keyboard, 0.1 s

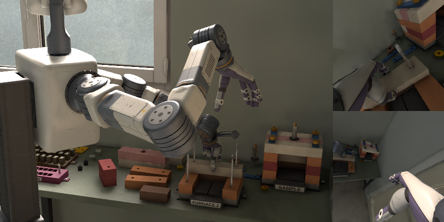R 194 405 1356, 0 100 0, 85 0 53, 96, tips 15 -12 123, 21 106 124, 4 106 125, -13 107 122, -28 104 102. L 196 798 1828, 0 100 0, -27 0 -96, 48, tips 15 -16 124, 24 -78 125, 7 -78 125, -10 -43 56, -22 -42 51. Base. Camera 896, 0 30 95, 100 0 0

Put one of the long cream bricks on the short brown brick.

L> x6 thumb 0 12 2 index 0 -7 1 middle 0 -7 1
